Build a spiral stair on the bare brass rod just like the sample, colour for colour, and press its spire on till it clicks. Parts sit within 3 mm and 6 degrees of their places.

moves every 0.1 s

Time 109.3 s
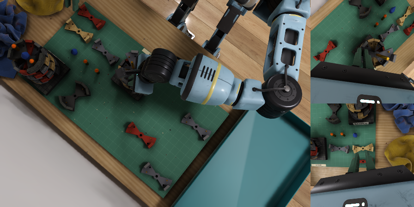C580 R428734375480590462412500547018e420696470 L479737311458591505509499600007e576691289

L500513500
L500510500
L500506500
hold
hold
L500500500
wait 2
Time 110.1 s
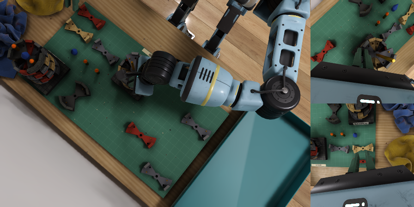C580 R428734375480590462412500547018e420696470 L479741311458591505509499600007e576693288

hold
L500500500500500500511
hold
hold
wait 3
R500507506500503500500 L502490500
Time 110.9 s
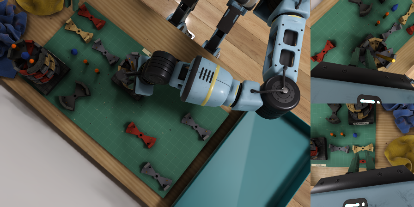C580 R428734375480590462412500547018e420696470 L479741311458591505509499600018e576693288

R501515513500506500500 L507482498500499500500
R502524522500509500500 L523483491500493500500
R502532529500513500500 L540490483500486500500
R503535532500515500500 L548495477500482500500
R503534531500514500500 L550498476500481500500e551498497
